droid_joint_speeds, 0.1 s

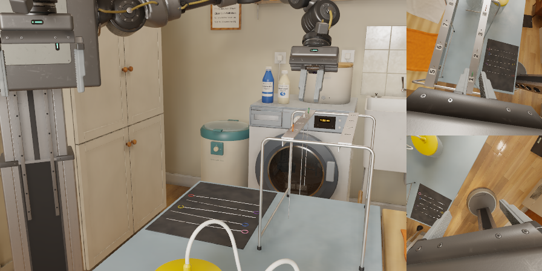R joints 139 -12 -131 99 -31 40 -155, 456 34 1178, 0 0 -100, 0 -100 0, 110. L joints 8 105 -20 91 -53 35 55, 418 617 1122, 35 -36 -86, -71 -70 1, 24. Torso joints 832. Camera 1192 27 1263, -90 37 -24, 38 92 -1

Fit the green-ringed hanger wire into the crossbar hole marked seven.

[0.01, 0.01, 0.01, 0.03, 0.00, -0.01, 0.01, 0.00, 0.11, -0.07, -0.15, 0.06, 0.05, -0.10, 0.00, 0.78, 0.000]
